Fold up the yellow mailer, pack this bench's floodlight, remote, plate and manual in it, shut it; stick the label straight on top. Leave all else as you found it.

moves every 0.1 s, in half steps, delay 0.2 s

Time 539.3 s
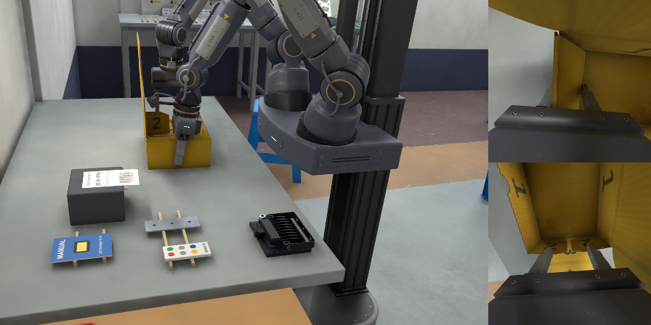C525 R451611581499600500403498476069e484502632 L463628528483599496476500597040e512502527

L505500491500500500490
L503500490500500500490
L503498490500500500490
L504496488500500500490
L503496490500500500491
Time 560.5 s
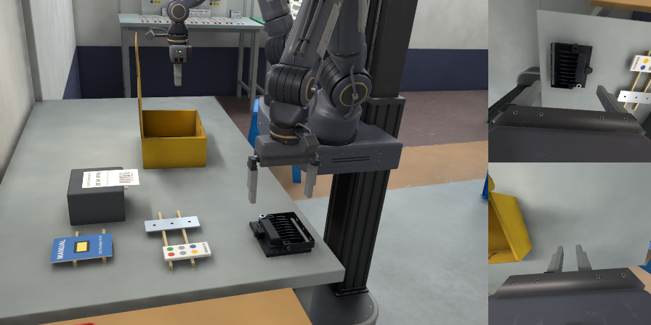C525 R452599619500600500480500598024e508488633 L526610452500600500404500472110e549490494

R500500504
R501500503
hold
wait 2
L502522501
L501546503
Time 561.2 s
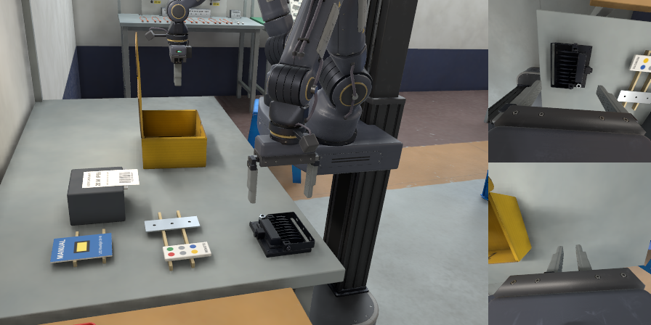C525 R451599619500600500480500598024e508488633 L525610452500600500404500472110e549490494

L501562503
L501564503
L501560503
L501550503
L502530501
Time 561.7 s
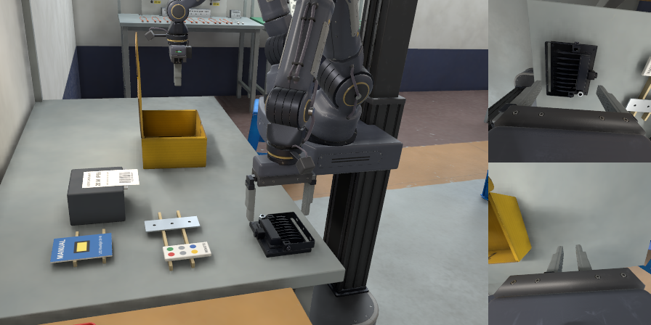C525 R451599619500600500480500598024e508488633 L525624453501600501404501472110e539498486

hold
hold
L501496503500502500460
L501498503500502500460
L502498501500500500460
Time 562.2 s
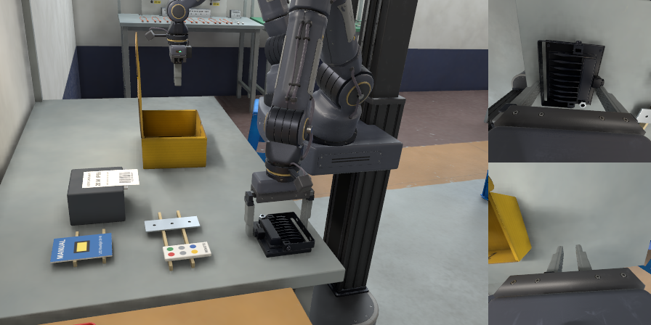C525 R451599619500600500480500598024e508488633 L525630453500600500404501472110e537500483

hold
L500498500500500500460
L500498500500500500490
L502494501500500500490
L502474501500500500490
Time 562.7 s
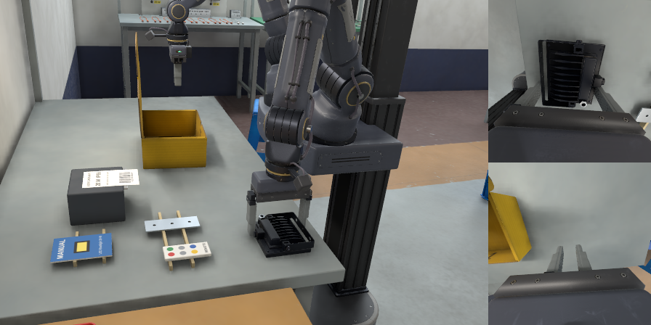C525 R451599619500600500480500598024e508488633 L525630453501600501404501473101e537500484

L502452501
L502444501
L502446501
L502466501
hold
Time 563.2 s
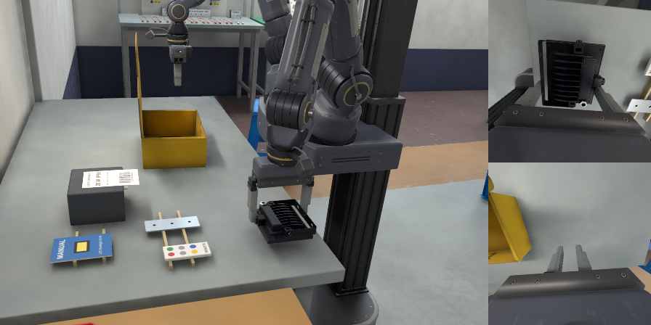C525 R451599619500600500480500598024e508488633 L525619453501600501404501473101e543494490

hold
hold
L502498501497500501500
hold
L500480500
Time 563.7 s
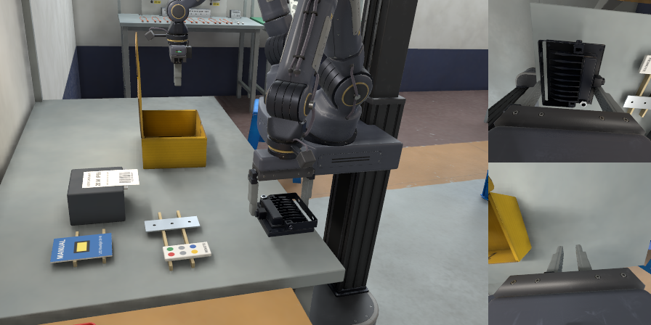C525 R451599619500600500480500598024e508488633 L525618453501600500404501473101e544493491

L500450500
L493430514500506500500
L481428537500516500500
L466448561500524500500
L455472580500532500500
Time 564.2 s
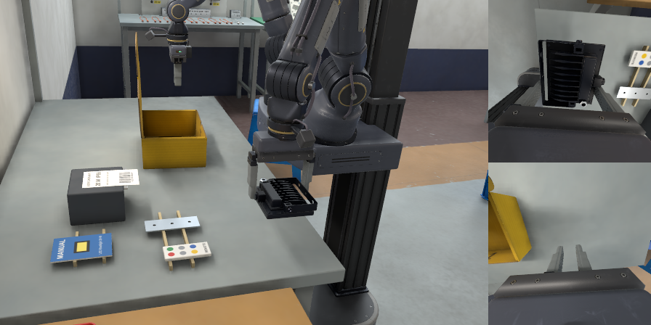C525 R451599619500600500480500598024e508488633 L523606456500600500402500478101e554488497

L449492586500538500500
L447498590500540500500
L446498592500538500500
L448496593500538500500
L448496593502538501500
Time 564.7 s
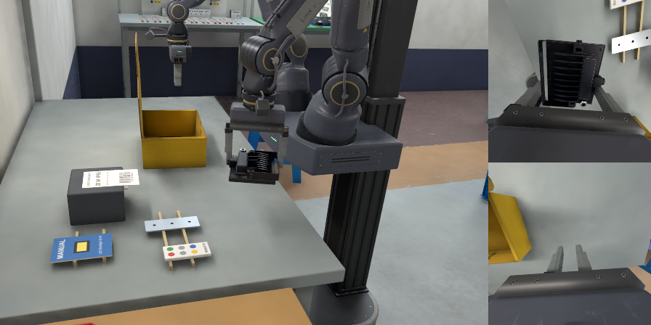C525 R451599619500600500480500598024e508488633 L509602479501600499401501512101e556486503

L450496589502538501500
L447496590500540500500
L446496592500540500500
L446498592502538501500
L447496590502538501500e458506539
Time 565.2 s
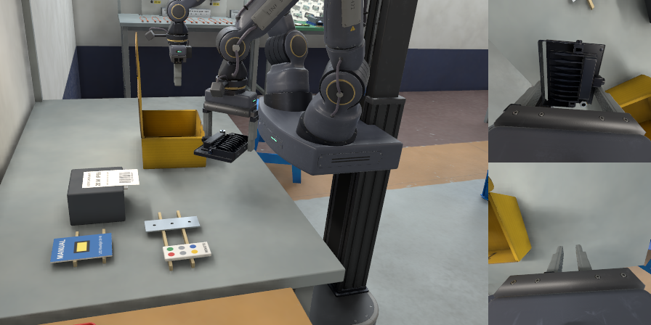C525 R451599619500600500480500598024e508488633 L495602503501600499412501547101e547486510

L447496590501538503500
L449496591499538502500
L449496591500538500500
L447496590500540500500
L447496590502540501500
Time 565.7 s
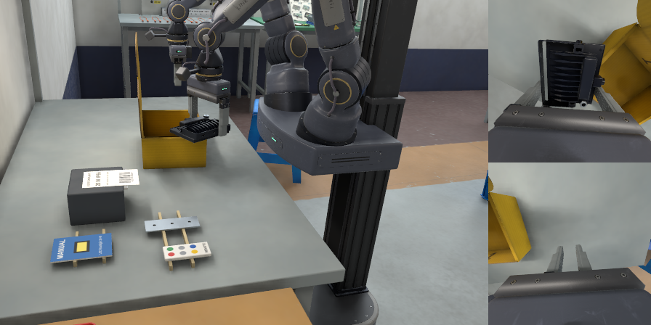C525 R451599620500600500480500598024e508488633 L480602528501600499434501575101e535488520

L448496588502538501500
L449498586502536501500
L450500584501536503500
L455504578499534502500
L462510566500528500500
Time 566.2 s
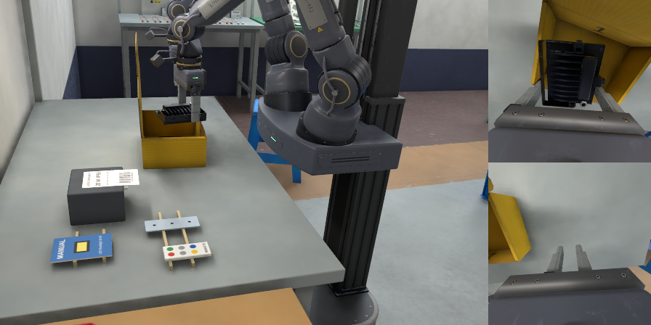C525 R451599620500600500480500598024e508488633 L466602552501600499465501594101e523494531

L474528547502520501500
L490550520
L500566500
L502570496
L504570497
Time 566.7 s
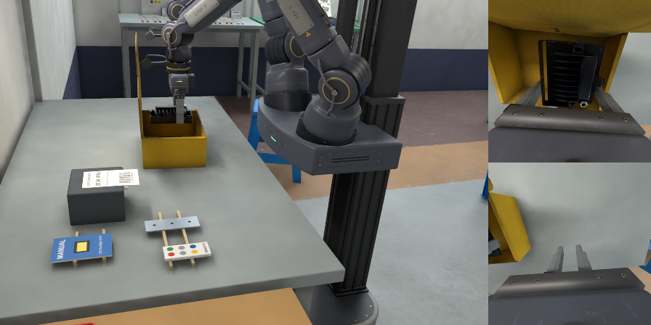C525 R451599620500600500480500598024e508488633 L460612563500600500479500598101e513502538

L503564499
L501550498
L502534496
L503520499
L503506499
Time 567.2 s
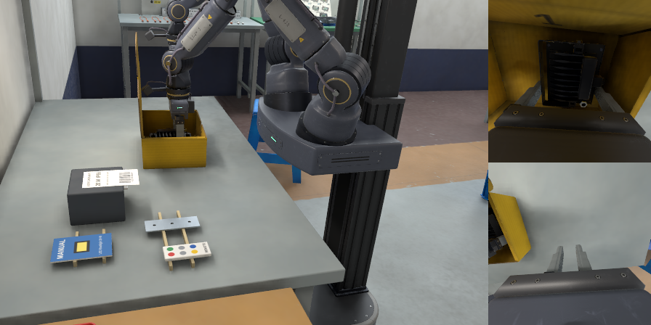C525 R451599620500600500480500598024e508488633 L460628562500600500479500598101e506510541

hold
hold
L503500499500502500510
hold
hold
hold
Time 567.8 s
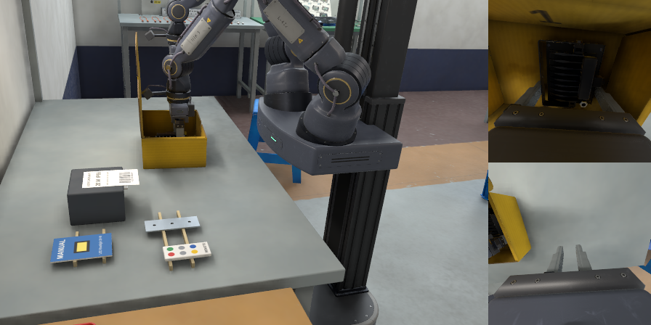C525 R451599620500600500480500598024e508488633 L460629562500600499480501598101e505510541

hold
hold
L501484498
L501458498
L503430499
L503406499
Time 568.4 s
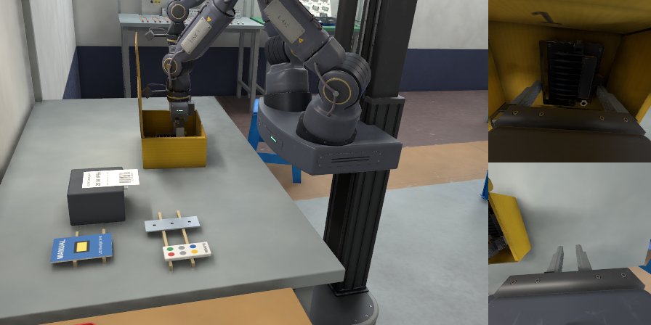C525 R451600620500600500480500598024e508488633 L460626562500600499480501598110e507509541

L504408488
L506418467500498500500
L511444438500498500494
L515476413
L517494396500498500489
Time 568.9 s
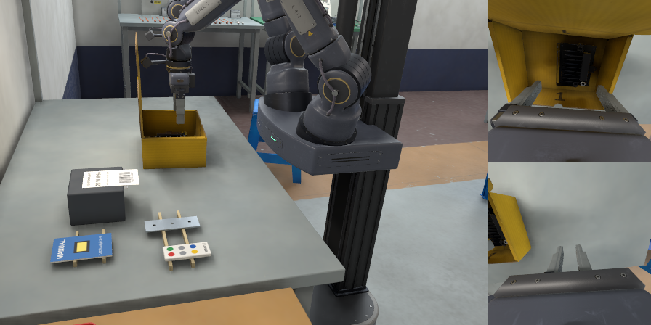C525 R451599620500600500480500598024e508488633 L461604556500600500479500598110e518498532

L519500393
L520500396500498500496
L520500396
L518498395500498500496
L518498395
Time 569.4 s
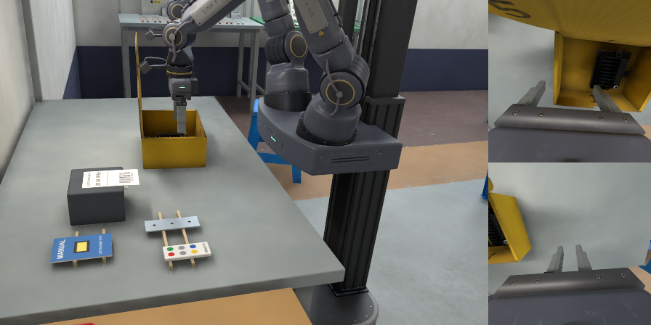C525 R451599620500600500480500598024e508488633 L465604528500600500478500597095e524494517

L518500395498498499496
L518500395
L516498398500498500496
L519500397
L518500395500498500496
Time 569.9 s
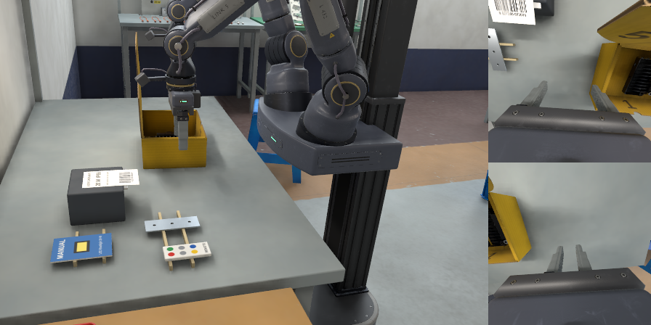C525 R451599620500600500480500598024e508488633 L469604500500600500476500597083e529494504

L518498395
L518498395500498500495
L517500396
L517500396497498501496
L519500397
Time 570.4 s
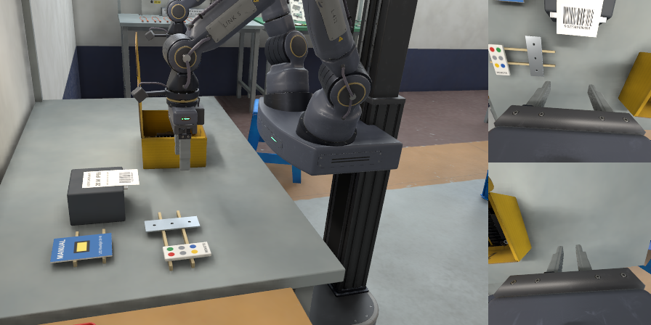C525 R451599619500600500480500598024e508488633 L474604471500600500475500597074e532497493

L519498397500498500496
L518498395500498500500
L516502398499498502496
L517506396
L517512410498498499500
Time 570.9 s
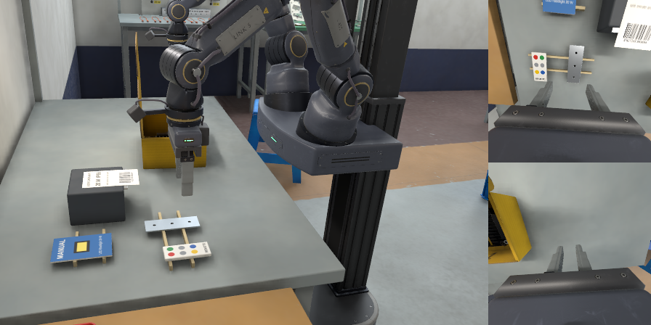C525 R451599619500600500480500598024e508488633 L478604443500600500473500596062e531504483

L513520430
L508518454
L504508479
L502500496
hold
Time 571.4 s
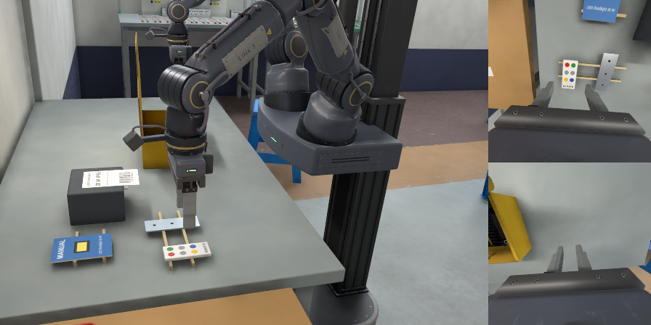C525 R451599619500600500480500598024e508488633 L481608426500600500472500596062e529512475

hold
hold
L499520502
L498546504
L496564503
L496566500
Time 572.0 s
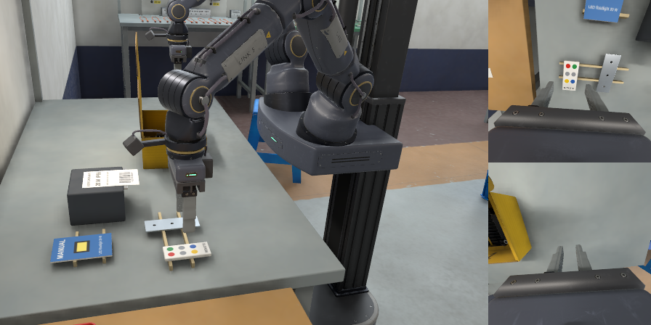C525 R451599619500600500480500598024e508488633 L480613426500600499472501596062e527514474

L499560502
L502550501
L502528501
hold
hold
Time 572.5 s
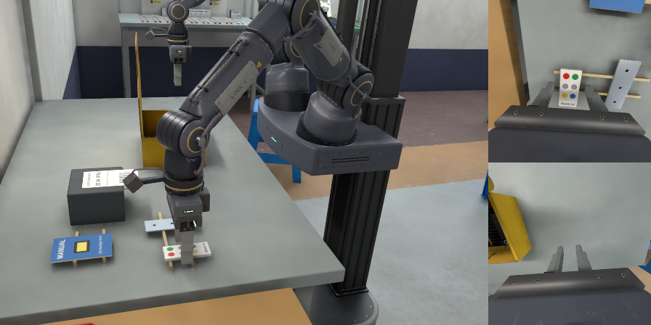C525 R451599619500600500480500598024e508488633 L480628426500600499472501596062e523521471

L501498503500500500474
hold
hold
L502498501
hold
hold
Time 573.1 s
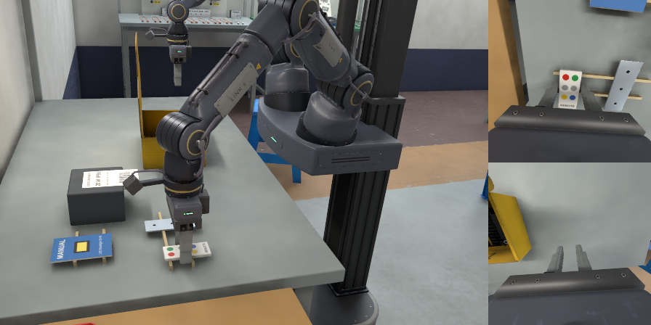C525 R451599619500600500480500598024e508488633 L480628426500600499472501596040e523521471

L502494501
L502474501
L502452501
L502442501
L501446503
L501468503
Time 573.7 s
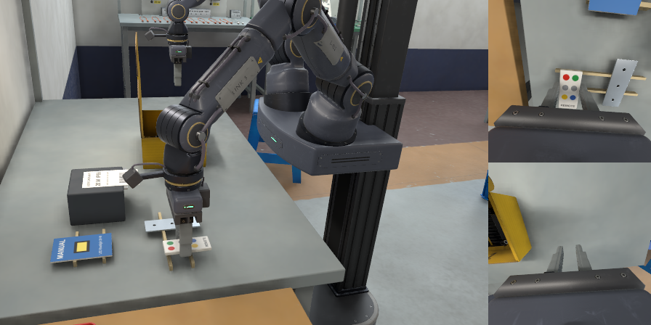C525 R451599619500600500480500598024e508488633 L480621426500600499472501596040e525517473

L502488501
hold
hold
hold
hold
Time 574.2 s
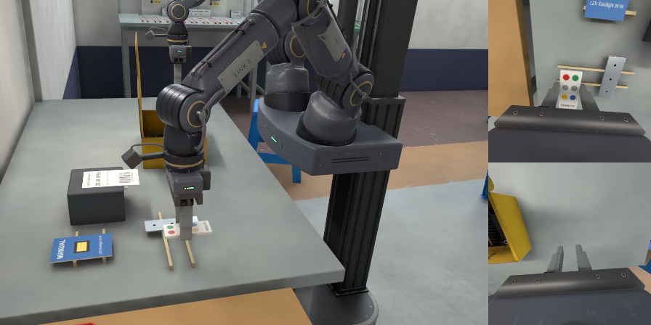C525 R451599619500600500480500598024e508488633 L480616426500600499472501596040e527515473

L501466503
L500436509
L494432538500502500500
L490450571
L487470596500502500500
L486488607
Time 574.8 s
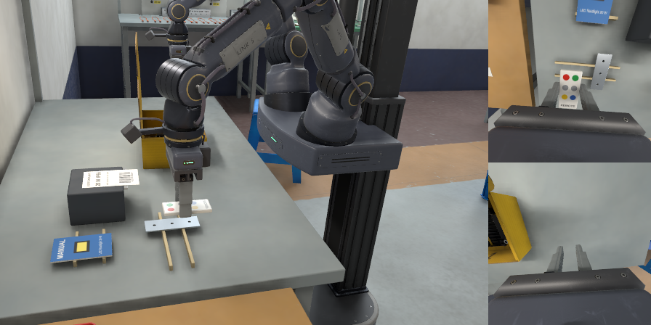C525 R451599619500600500480500598024e508488633 L478604434500600499473501596040e530507479

L484496611500502500500
L484498611e497474546
L485496609500502500500
L483496613
L483496613502502501500
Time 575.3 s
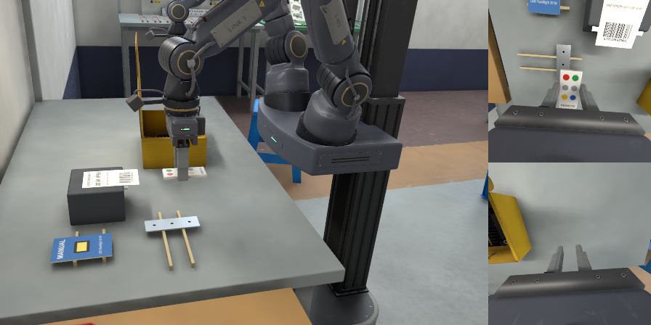C525 R451599619500600500480500598024e508488633 L474602463500600499475501597040e532498492

L485498609502502501500
L484498611500504500500
L484496611
L485496613
L484498611502502501500
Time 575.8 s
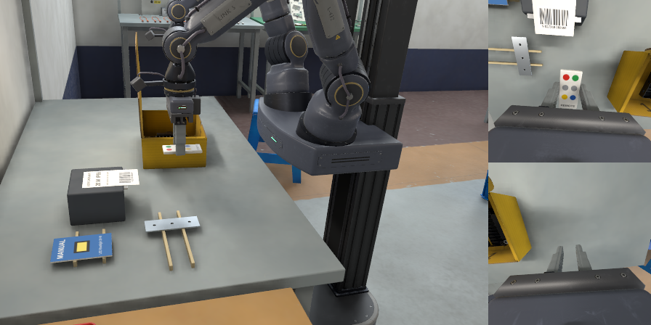C525 R451599619500600500480500598024e508488633 L469602493500600499477501597040e530494502

L483498613
L484498611500502500500
L485498609500502500500
L486502601
L488508588502502501500
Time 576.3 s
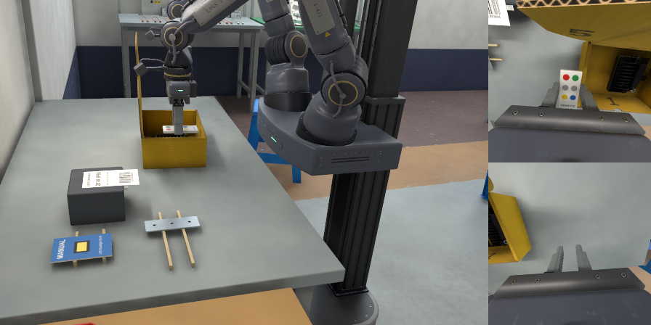C525 R451599620500600500480500598024e508488633 L464602523500600499478501598040e525494515

L490518571
L493540539
L499560511
L503572499
L503572499
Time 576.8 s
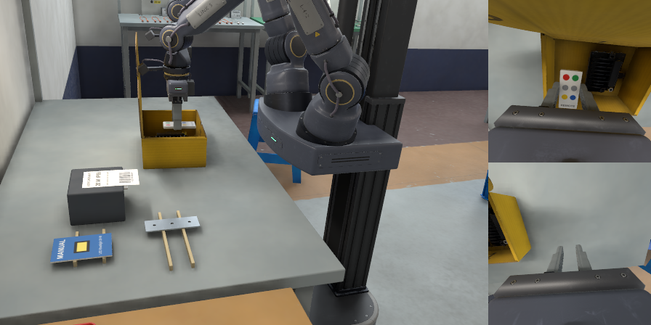C525 R451599620500600500480500598024e508488633 L462610538500600499479501598040e517498523

L503570499
L503562499
L503548499
L501532498
L501514498
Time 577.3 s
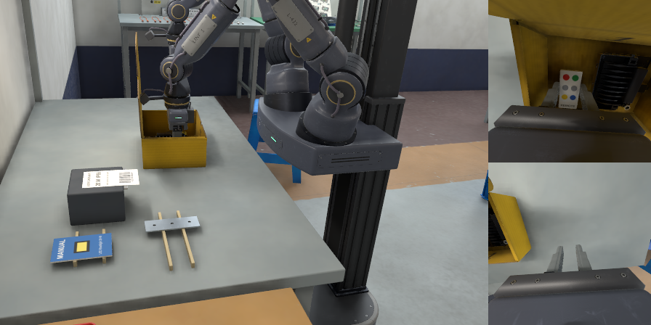C525 R451599620500600500480500598024e508488633 L462628538500600500479500598040e507507526

hold
L503498499
hold
hold
hold
L502498496
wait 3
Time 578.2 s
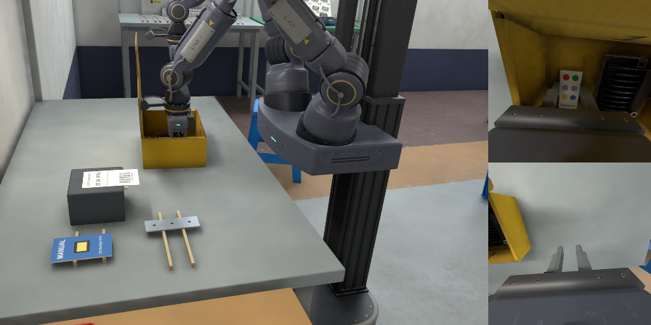C525 R451599620500600500480500598024e508488633 L462630538500600500479500598040e506508526

L503498499500500500513
hold
hold
hold
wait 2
L502494501
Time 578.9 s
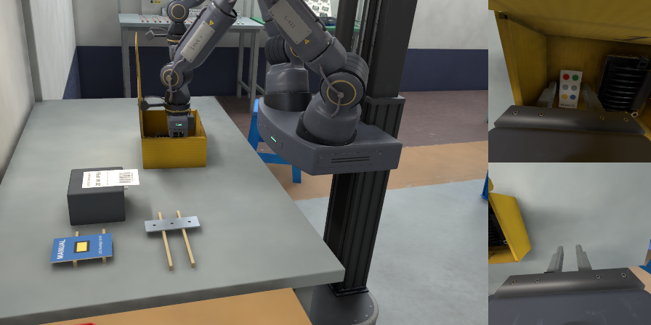C525 R451599620500600500480500598024e508488633 L462630538500600500479500598053e506508526

L502472501
L503446499
L503422499
L502406496
L502408483
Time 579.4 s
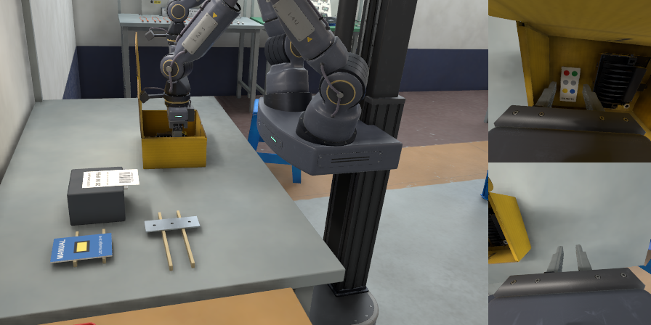C525 R451599620500600500480500598024e508488633 L462619538500600500479500598053e512502524

L505426464
L510456433
L512486410500498500503
L514500399500496500500
L513500396
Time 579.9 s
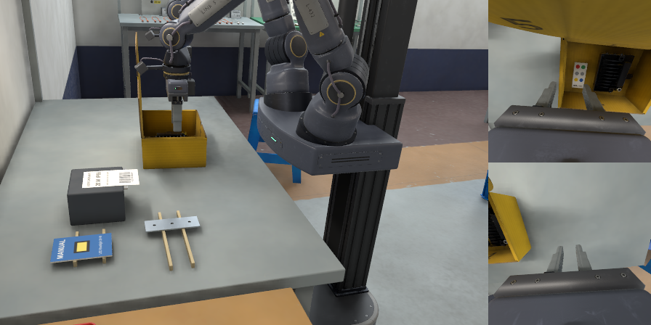C525 R451599620500600500480500598024e508488633 L463604525500600500479500598053e523495515

L514500397498498499500
L514500399498498499500
L513500399500496500500
L512500398500496500503
L513500399
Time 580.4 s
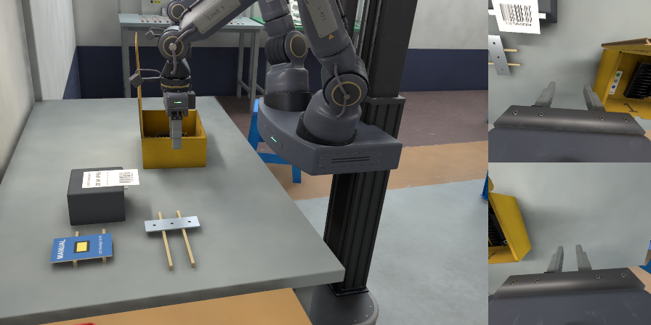C525 R451599620500600500480500598024e508488633 L466604497500600500476500597056e527496503

L513498399500498500500
L513498401
L513500396500498500500
L513506399500496500500
L512510407
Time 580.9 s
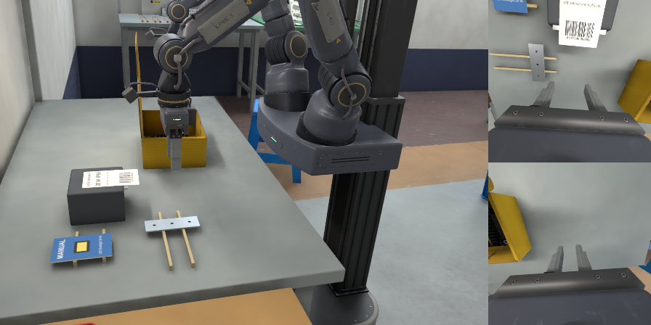C525 R451599619500600500480500598024e508488633 L469604469500600500474500597059e528500492

L510518420497498501500
L508522441
L506514471
L503504490
hold
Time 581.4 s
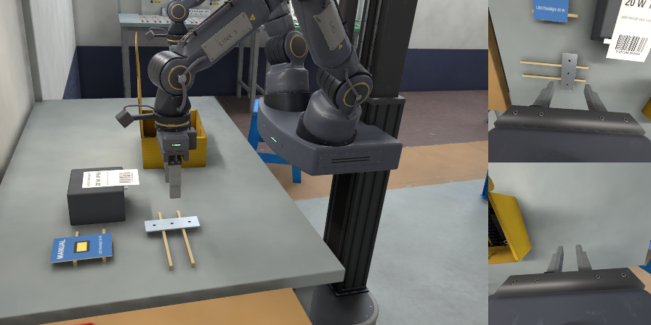C525 R451599619500600500480500598024e508488633 L471609450500600500472500596059e527506485

hold
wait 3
L503498504
hold
hold
hold
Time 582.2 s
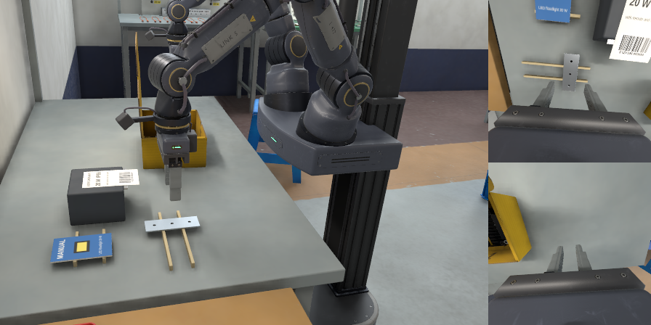C525 R451599619500600500480500598024e508488633 L472609450500600499472501596059e527505485

L502522501
L502546501
L501562503
L503564504
L504560502
L502552501500502500500
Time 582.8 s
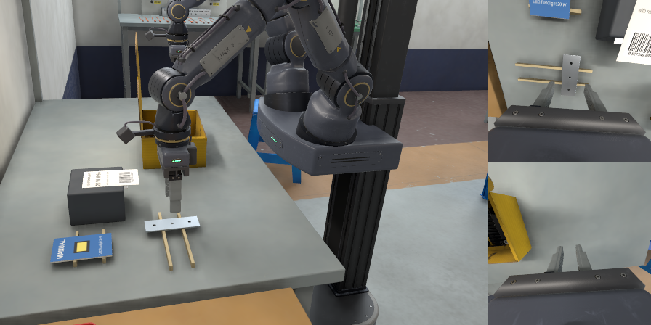C525 R451599619500600500480500598024e508488633 L471619451500600499472501596059e522511482

L502528501
L502508501
L502498501
L502498501499500502477
hold
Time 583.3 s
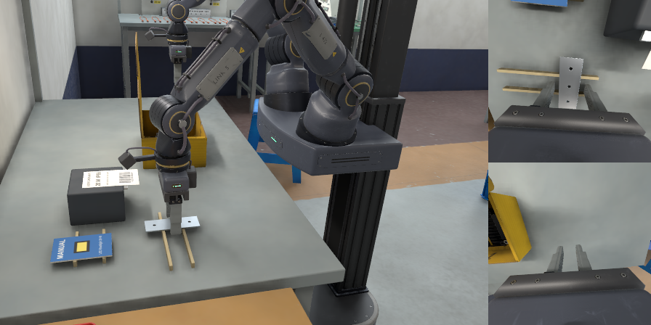C525 R451599619500600500480500598024e508488633 L472628451500600500473501596059e519515481

hold
hold
hold
hold
L502494501
